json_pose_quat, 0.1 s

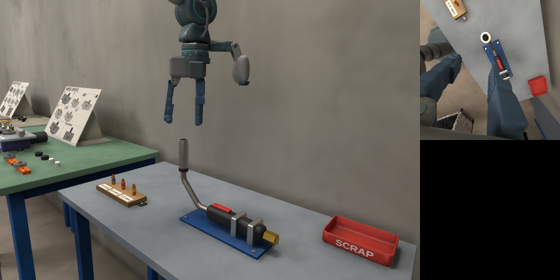R 566 -150 269, 0 -1 -100, 78 -63 1, 55. Camera 130 -625 369, 70 68 -22, 70 -71 2
{"arm": {"position": [0.566, -0.150, 0.269], "rotation": [0.004, 0.903, 0.429, -0.001], "gripper": 0.055}}

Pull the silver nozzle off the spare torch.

{"arm": {"position": [0.576, -0.130, 0.262], "rotation": [0.008, 0.975, 0.224, 0.001]}}
